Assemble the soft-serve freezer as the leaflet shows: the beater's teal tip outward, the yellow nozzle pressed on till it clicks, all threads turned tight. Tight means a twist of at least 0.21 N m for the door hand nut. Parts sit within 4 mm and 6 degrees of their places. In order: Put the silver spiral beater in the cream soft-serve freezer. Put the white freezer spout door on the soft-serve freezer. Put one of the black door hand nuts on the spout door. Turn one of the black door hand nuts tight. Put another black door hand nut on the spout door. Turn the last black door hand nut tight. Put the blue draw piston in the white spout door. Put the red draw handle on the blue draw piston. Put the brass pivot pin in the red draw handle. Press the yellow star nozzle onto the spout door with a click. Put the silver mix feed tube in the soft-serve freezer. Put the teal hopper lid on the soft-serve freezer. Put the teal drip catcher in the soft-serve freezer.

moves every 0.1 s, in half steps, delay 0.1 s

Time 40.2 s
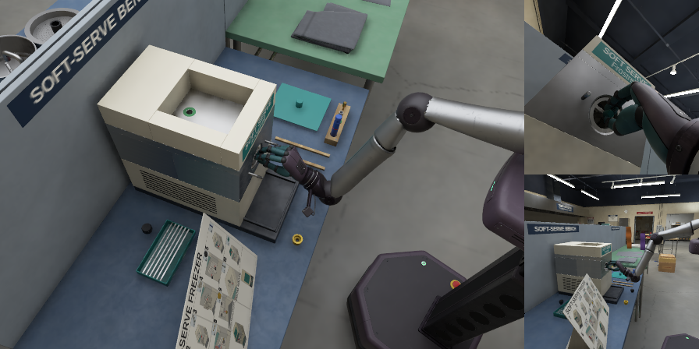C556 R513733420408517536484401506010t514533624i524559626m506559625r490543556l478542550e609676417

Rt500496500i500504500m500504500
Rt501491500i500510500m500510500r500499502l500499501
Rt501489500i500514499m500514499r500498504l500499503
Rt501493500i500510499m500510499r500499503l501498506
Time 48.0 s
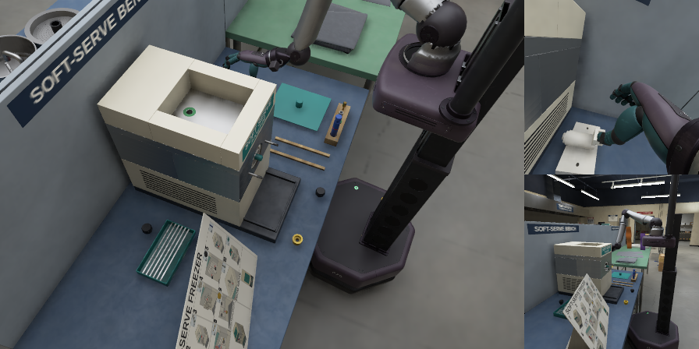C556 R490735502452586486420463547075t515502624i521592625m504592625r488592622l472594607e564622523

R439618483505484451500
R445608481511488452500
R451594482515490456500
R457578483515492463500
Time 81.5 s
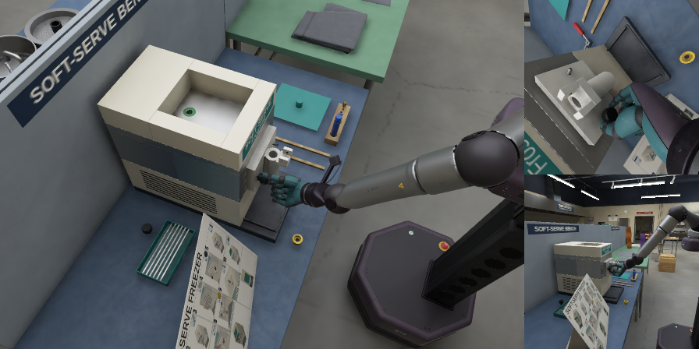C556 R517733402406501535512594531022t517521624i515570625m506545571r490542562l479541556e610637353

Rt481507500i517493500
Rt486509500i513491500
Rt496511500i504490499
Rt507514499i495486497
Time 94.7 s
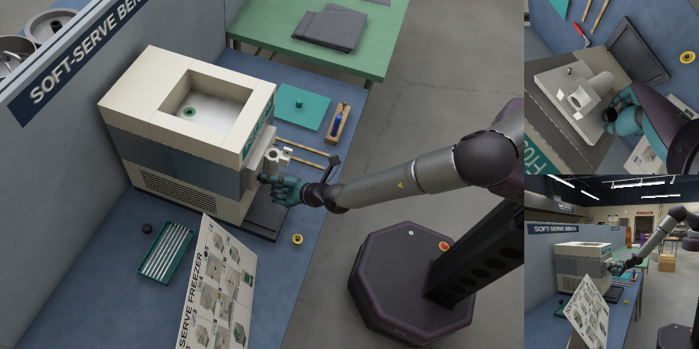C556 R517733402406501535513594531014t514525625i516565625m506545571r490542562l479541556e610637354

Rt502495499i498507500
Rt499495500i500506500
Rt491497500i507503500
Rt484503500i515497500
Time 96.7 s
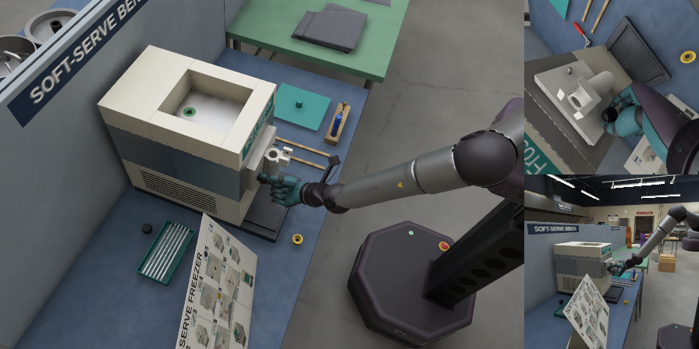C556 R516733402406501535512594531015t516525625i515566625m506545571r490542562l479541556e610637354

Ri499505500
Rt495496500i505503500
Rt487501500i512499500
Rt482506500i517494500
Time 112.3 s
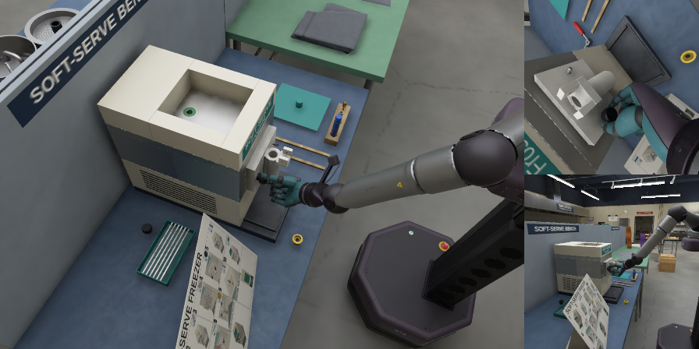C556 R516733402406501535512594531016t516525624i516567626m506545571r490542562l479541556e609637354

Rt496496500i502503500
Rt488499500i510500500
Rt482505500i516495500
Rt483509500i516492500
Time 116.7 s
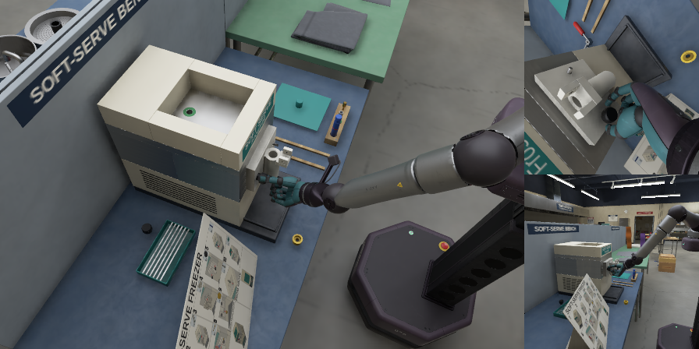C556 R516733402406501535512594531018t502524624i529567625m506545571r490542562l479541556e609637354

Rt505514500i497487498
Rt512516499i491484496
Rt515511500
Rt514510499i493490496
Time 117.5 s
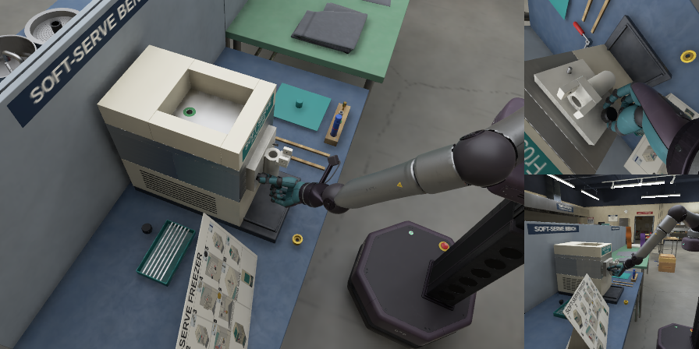C556 R516733402406501535512594531009t504528625i527560625m506545571r490542562l479541556e609637354

Rt514515495i493488495
Rt513517495
Rt511517494i497486495
Rt505499499i497502500
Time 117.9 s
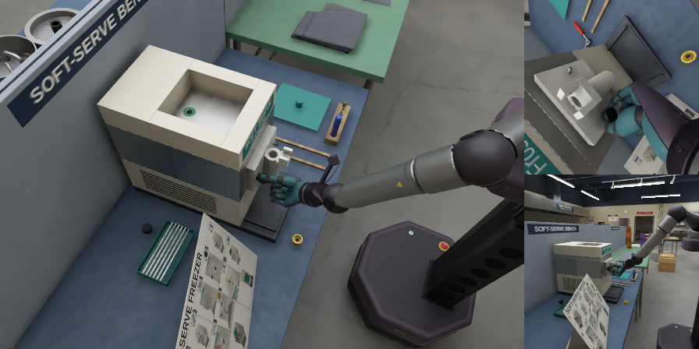C556 R516733402406501535513594531014t513526625i518564625m506545571r490542562l479541556e609637354

Rt503496499i497505500
Rt502495500i498506500
Rt498496500i502504500
Rt490499500i509501500
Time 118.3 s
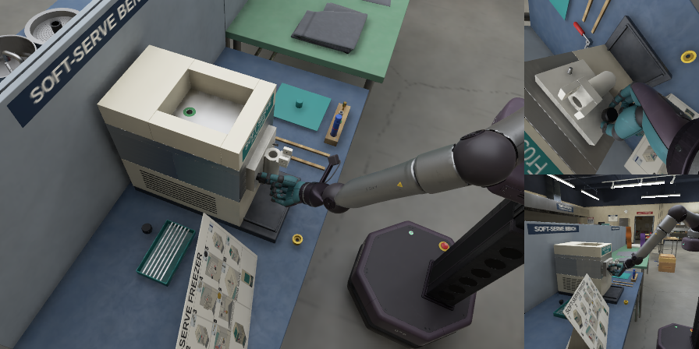C556 R516733402406501535512594531021t517522624i514570625m506545571r490542562l479541556e609637354

Rt483504500i516496500
Rt482508500i516492500
Rt489510500i509491500
Rt500512500i500489499
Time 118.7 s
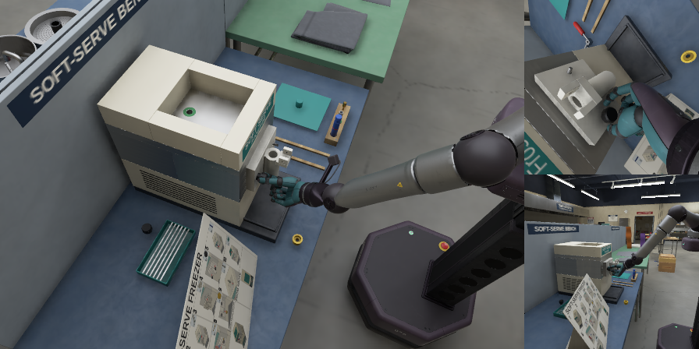C556 R516733402406501535512594531015t498525624i532565625m506545571r490542562l479541556e609637354

Rt510515499i493485496
Rt513516498i491484495
Rt515510499i493489496
hold
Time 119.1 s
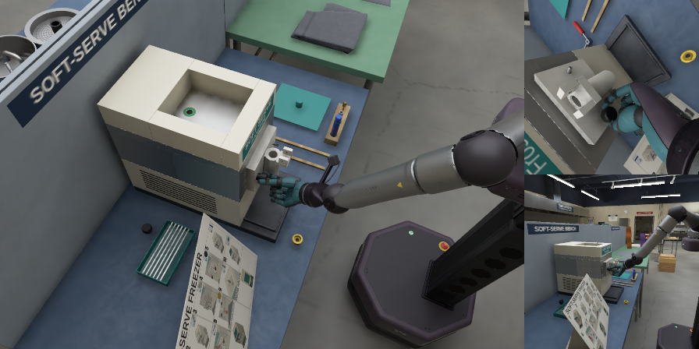C556 R516733402406501535512594531004t499532624i531558625m506545571r490542562l479541556e609637354

Rt515510498i492489495
Rt515512497
Rt515513496i491489494
Rt515514495i492488494
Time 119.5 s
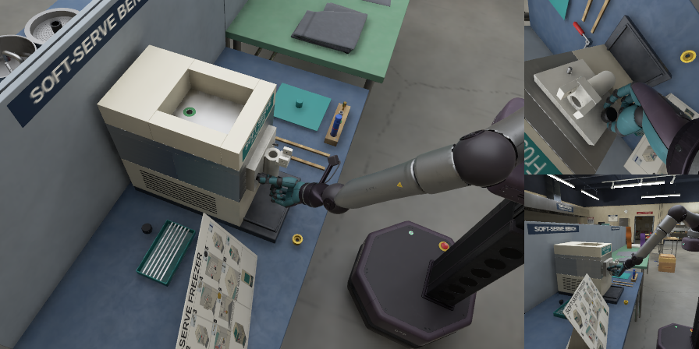C556 R516733402406501535512594531010t504528624i527561625m506545571r490542562l479541556e609637354

Rt515515495i493487494
Rt513517495i496485495
hold
Rt504498500i498503500
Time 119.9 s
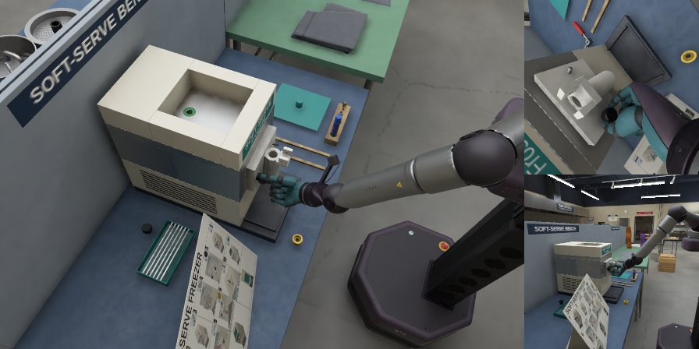C556 R516733402406501535512594531015t514526624i516565625m506545571r490542562l479541556e609637354

Rt502495500i498505500
Rt500494500i499505500
Rt493497500i505503500
Rt486502500i514498500
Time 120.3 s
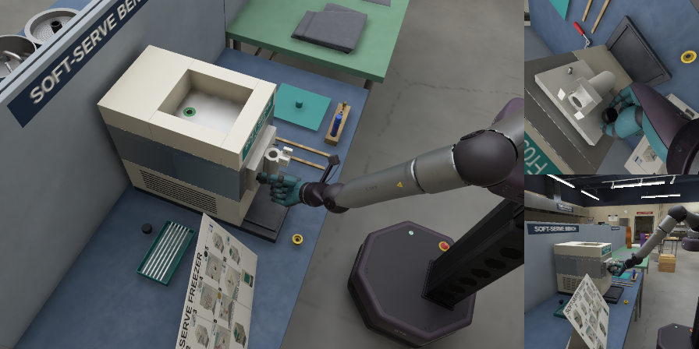C556 R516733402406501535512594531022t516521624i515570625m506545571r490542562l479541556e609637354

Rt482507500i518493500
R502498501t486509500i513491500
Rt496511500i504490499
Rt507514499i495487497
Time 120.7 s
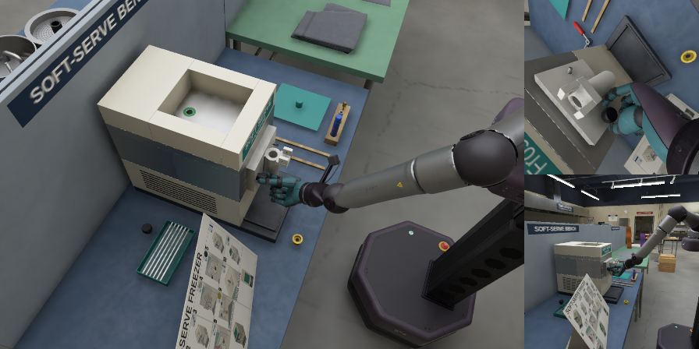C556 R516733402406501535512594531012t497527625i533563625m506545571r490542562l479541556e609637354

Rt513516498i491484495
Rt514510499i492488496
Rt514509499
Ri492489496
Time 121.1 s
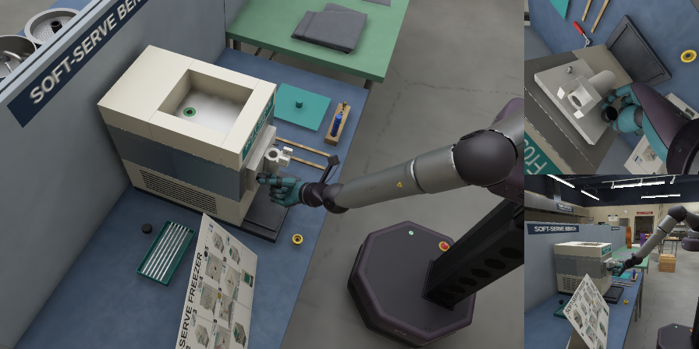C556 R516733402406501535512594531006t501531625i531559625m506545571r490542562l479541556e609637354

Rt514512497i492489495
Rt514513496i491489494
Rt514514495i492488494
Rt514516495i493487495
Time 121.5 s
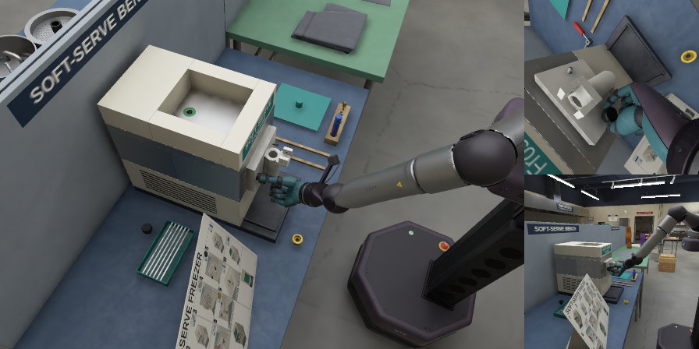C556 R516733402406501535512594531012t507527625i524563625m506545571r490542562l479541556e609637354

Ri495486495
Rt510518495
Rt502499499i496502500
Rt501496499i498505500
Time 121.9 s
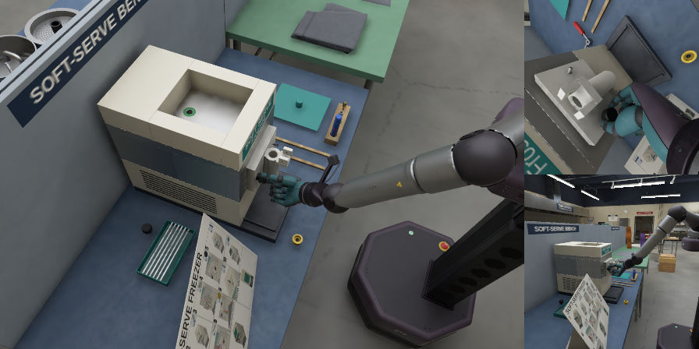C556 R516733402406501535512594531014t518526625i516565625m506545571r490542562l479541556e609637354

Rt499494500i498506500
Rt495496500i503504500
Rt488500500i510500500
Rt482505500i516495500
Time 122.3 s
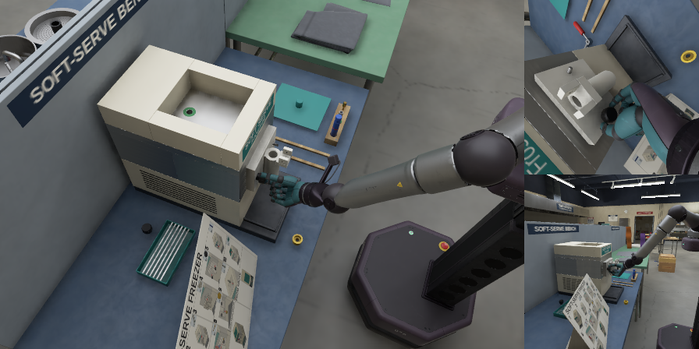C556 R516733402406501535512594531023t515521624i516571625m506545571r490542562l479541556e609637354

Rt483509500i516492500
Rt491510500i508491500
Rt503513500i499488498
Rt511516499i492484496
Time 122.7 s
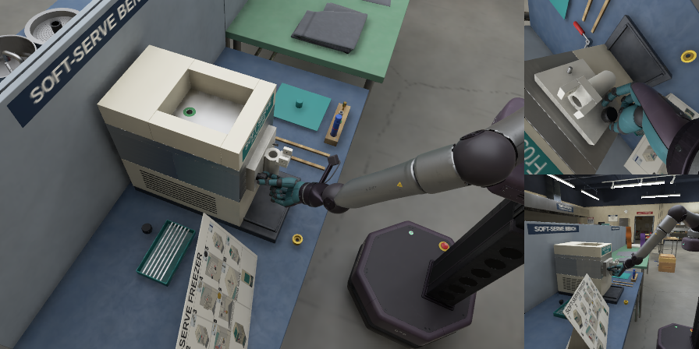C556 R516733402406501535512594531009t497529624i533562626m506545571r490542562l479541556e609637354

Rt513515498i491484495
Rt514510499i493489496
Rt514509499i492490496
Rt515510498i492490495
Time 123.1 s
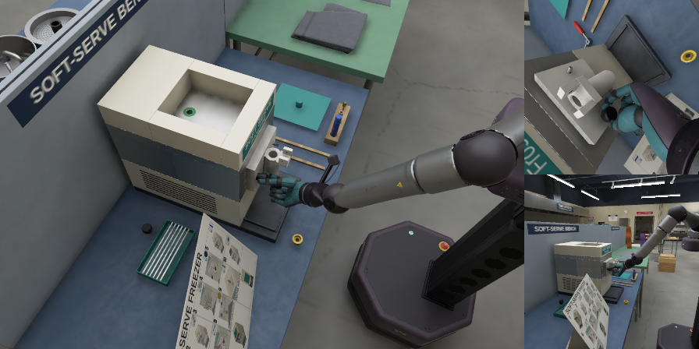C556 R516733402406501535512594531006t500531625i530558625m506545571r490542562l479541556e609637354

Rt515512497i492490495
Rt515514496i492489495
Rt515515495i493488494
Rt513516495i494486495
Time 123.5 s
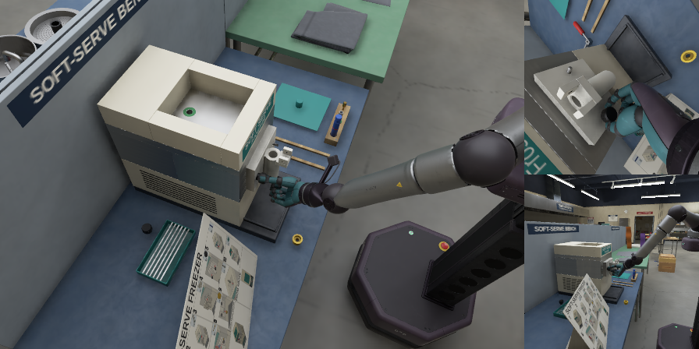C556 R516733402406501535512594531012t508527625i522563626m506545571r490542562l479541556e609637354

Rt511517495
Ri498484495
Rt503497500i498503500
Rt502494500i499506500
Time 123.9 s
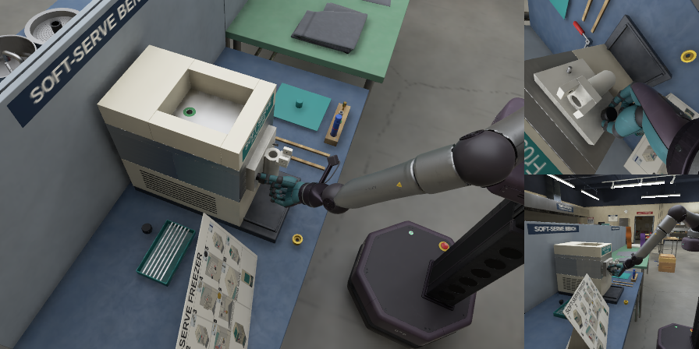C556 R516733402406501535512594531014t516526625i515565625m506545571r490542562l479541556e609637354

Rt499494500i501506500
Rt492497500i507503500
Rt484503500i514497500
Rt482508500i517492500
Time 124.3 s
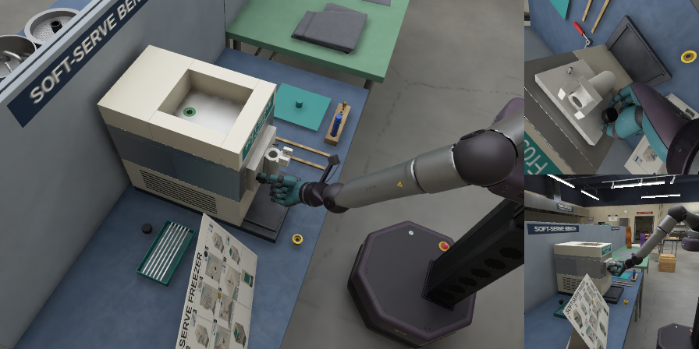C556 R516733402406501535512594531023t512520625i519571625m506545571r490542562l479541556e609637354

Rt487510500i511491500
Rt498512500i502489499
Rt509515499i494486497
Rt513516498i491484495
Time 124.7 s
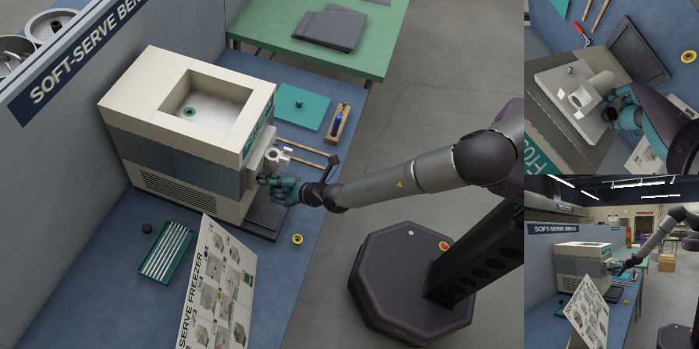C556 R516733402406501535512594531007t497530625i532559625m506545571r490542562l479541556e609637354

Rt515510499i493489496
Ri493490496
Rt514510498i492490495
Rt514512497
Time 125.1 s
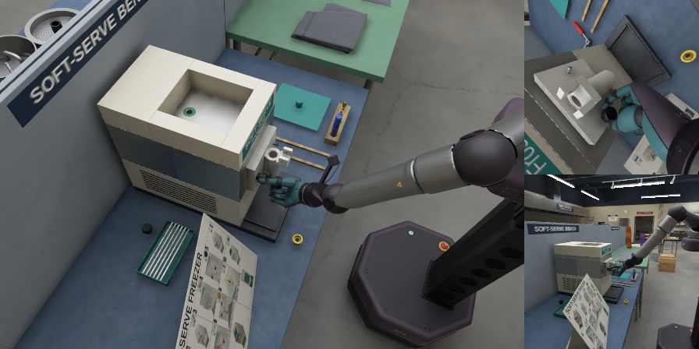C556 R516733402406501535512594531007t502530625i529559625m506545571r490542562l479541556e609637354

Rt514513496i492489495
Rt515514495i493488495
Rt514515495i493487495
Rt513517495i495486495
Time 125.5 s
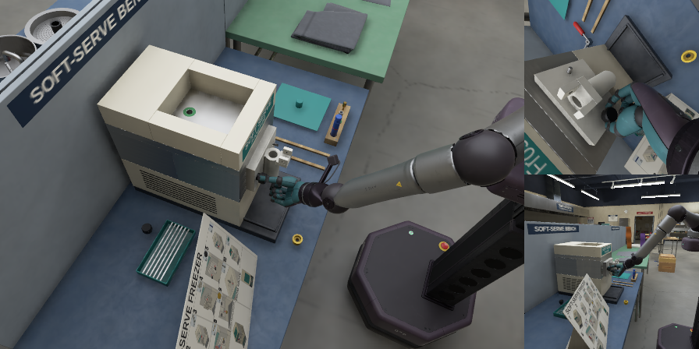C556 R516733402406501535513594531013t509526625i522563625m506545571r490542562l479541556e609637354

hold
Rt506498500i497503500
Rt505495500i498506500
Rt503495500i498506500
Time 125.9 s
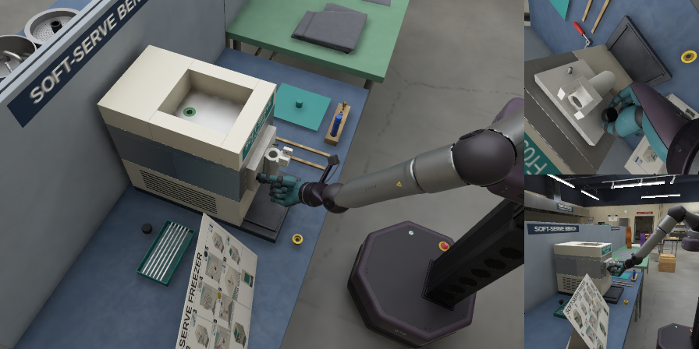C556 R516733402406501535513594531016t515524625i516566626m506545571r490542562l479541556e609637354

Rt495497500i504504500
Rt487501500i512499500
Rt482506500i517494500
Rt483509500i514492500
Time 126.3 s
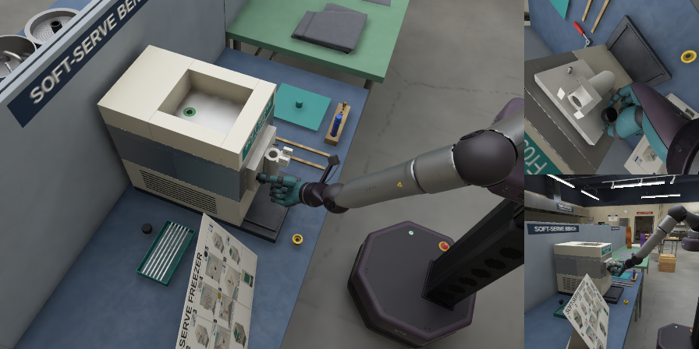C556 R516733402406501535512594531021t508521625i523570626m506545571r490542562l479541556e609637354

Rt493510499i506491499
Rt505514499i497487498
Rt513516498i492484495
Rt515510499i492488496
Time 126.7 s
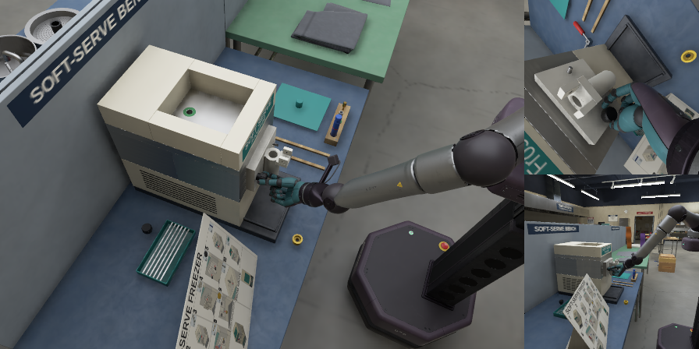C556 R516733402406501535512594531004t499532624i531558625m506545571r490542562l479541556e609637354

hold
Rt514510499i492490496
Rt514510498i492490495
Rt516511497i492490495
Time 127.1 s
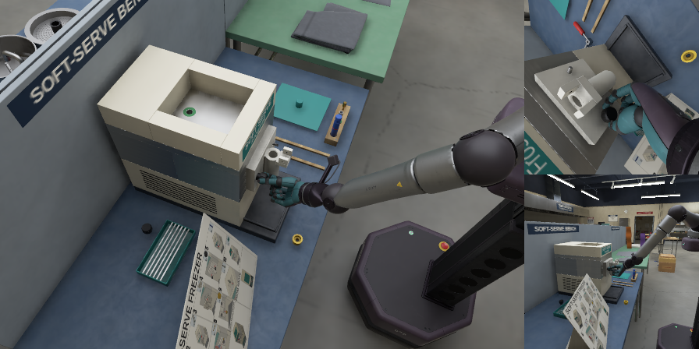C556 R516733402406501535512594531006t501531624i528559625m506545571r490542562l479541556e609637354

Rt517512496i493489495
Rt517513496i493489495
Rt518514496i494488495
Rt517516496
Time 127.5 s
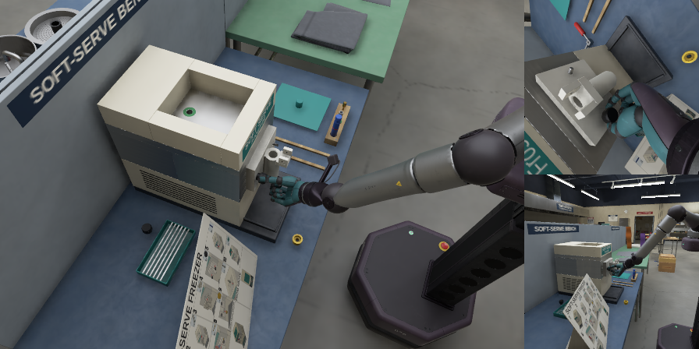C556 R516733403406501535513594531012t506527624i520563625m506545571r490542562l479541556e609637354

Rt510516496i499486496
Rt508509498i499493498
Rt508499500i497503500
Rt508494500i497507500
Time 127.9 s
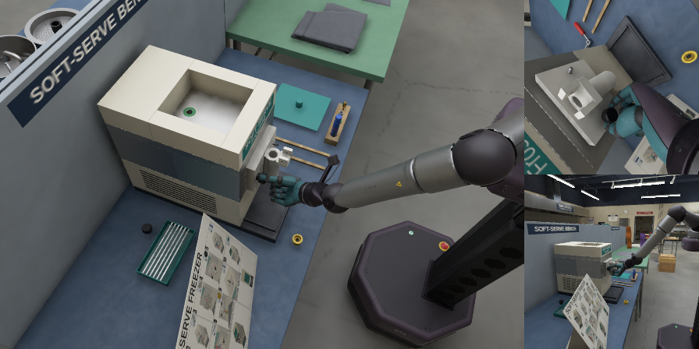C556 R516733403406501535513594531014t510525624i517564625m506545571r490542562l479541556e609637354

hold
Rt502497500
Rt499499500i501502500
hold
Rt500501500i499500500
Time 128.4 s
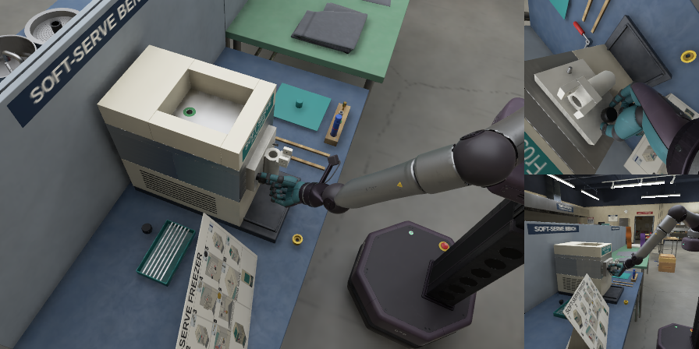C556 R516733402406501535512594531023t516520624i515571625m506545571r490542562l479541556e609637354

Rt500501500i500501500m500499503r500500502l500499501
Rt499501500i500501500m500499504r500498503l500498503
Rt499502500i500497500r500499503l500499503
Rt499504500i500495500r500499502
Ri500495500
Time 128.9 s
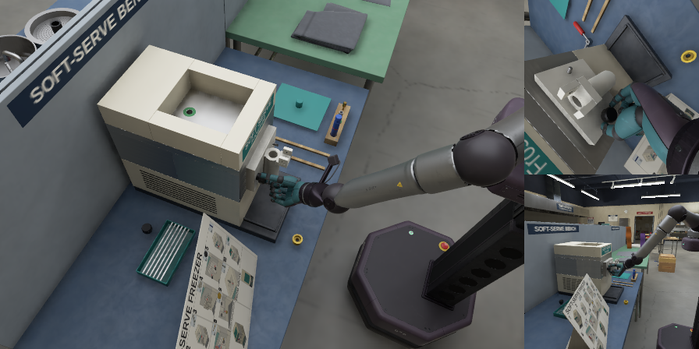C556 R516733402406501535512594531021t515522624i515571625m506544574r490540565l479539559e609637354

Rt500504500i500495500
Rt500499500i500495500
Rt500501500i500498499
Rt501515497i502485496m500500498r500500499l500500499
Rt502526492i504476491m500500497r500500497l500500497
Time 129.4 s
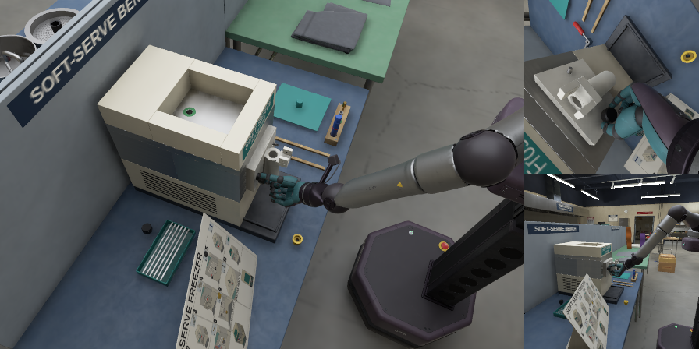C556 R516733402406501535512594531017t515523624i515567625m506544574r490540566l479539559e609637354

Rt502520495i503481494l501500497
Rt502520495i503481494m500500497r500500497
Rt503520494i503480493m500500497r500500497l501501498
Rt503521494i503479493m500500497l500500498
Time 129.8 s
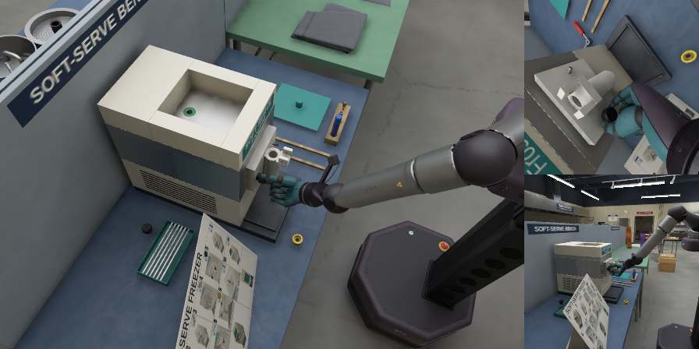C556 R516733402406501535512594531014t514526624i516565625m507544571r490540562l479539556e609637354

Rt503522494m500500497r500500497l500500498
R502498501497500501500t503523493i503478492m500500497r500500497l500500498
R502498501491500504500i503477492m500500497l500501498
R502498501483500507500t503525492i503476491m500500497r500501498l500501498
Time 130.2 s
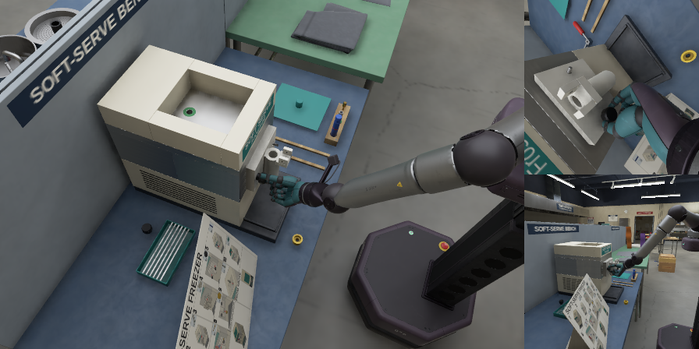C556 R516733402406501535512594530014t514526624i516565625m507544567r490540559l479540554e609637354

R502498501480500508500t504528490i504473489m500500497l500501498
R502498501478500509500t506532488i506470487r500501498
R504498502478500509500t507534486i506467485m500501498r499501499l500501499e492484516
R502500501476500508500
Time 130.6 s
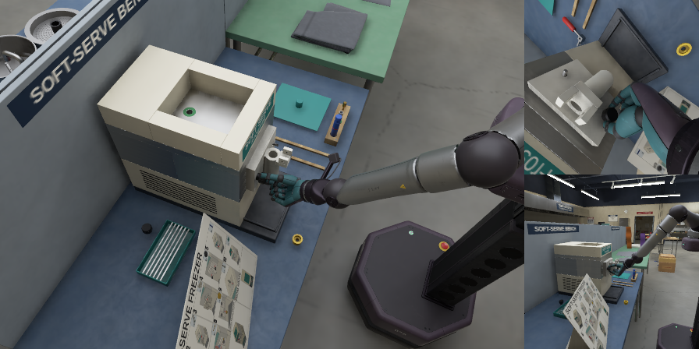C556 R516733403406500535508598520014t512526624i515565625m507544563r491541557l479541551e610637353

R503500499476500508500r499502499
R503500499476500508500t509534486
R503500499475500510500
R501498498477498511500
